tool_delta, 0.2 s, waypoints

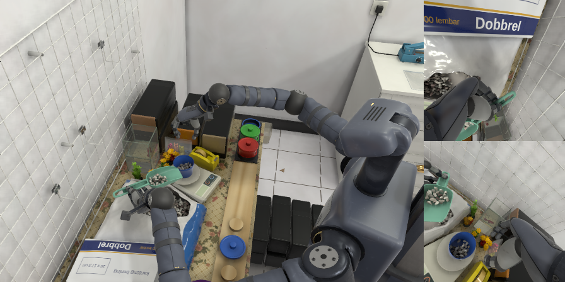R -73 855 971, -5 100 -2, -99 -5 15, 44, tips 15 17 124, 24 76 125, 6 77 125, -9 40 66, -21 39 60. L -248 901 739, -61 10 79, -3 -99 10, 0, tips 19 -40 124, 18 -53 125, 4 -51 126, -12 -50 121, -26 -49 108. Base. Camera 1044, 2 67 74, 100 -3 0

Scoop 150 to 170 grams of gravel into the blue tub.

R501500501500500500501t500499500i500499500m500500500r500500499l500500499 L496504505500500500500t500469484i501517492m500510495r500501499l499498500 B500500500
